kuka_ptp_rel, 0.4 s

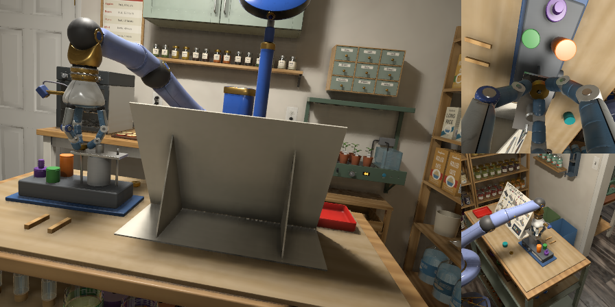R joints 22 47 52 50 -36 95 -172, 628 -9 156, 0 0 -100, -99 -13 0, 20, tips 0 -18 147, 19 8 147, -13 9 145. Torso joints 498. Base. Camera 1144 658 313, -87 -45 -18, -47 88 11

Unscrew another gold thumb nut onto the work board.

PTP_REL {A1 -0.60, A2 -0.38, A3 -1.22, A4 -1.37, A5 0.91, A6 0.83, A7 5.34}
GRIP(23.6)
SET_thumb({thumb_x 0.0, thumb_y -11.2, thumb_z 4.0})
SET_index({index_x 11.7, index_y 8.0, index_z 5.5})
SET_middle({middle_x -9.7, middle_y 1.4, middle_z 4.2})
